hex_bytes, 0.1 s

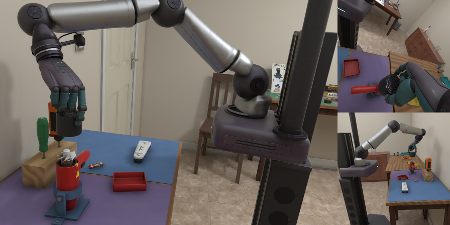R -222 214 613, -5 100 5, 80 7 -59, 36, tips 15 12 125, 16 81 125, 6 45 62, -10 43 56, -22 42 51. Base. Camera 463, 3 29 96, 100 -9 0

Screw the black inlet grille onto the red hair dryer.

7ED80A86E7ED8047EFC80800800800800800800800800800800800800800800800800800800
